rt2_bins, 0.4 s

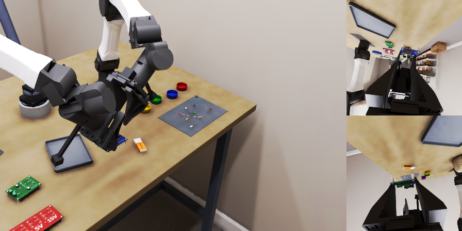R 392 -91 957, 11 70 -71, -99 15 -1, 49. L 389 -26 1004, -11 -78 -61, 99 -14 0, 41. Camera 912 -682 1600, -40 72 -57, 85 52 7

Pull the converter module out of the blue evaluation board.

0 128 128 128 128 128 128 122 128 114 111 128 128 132 116
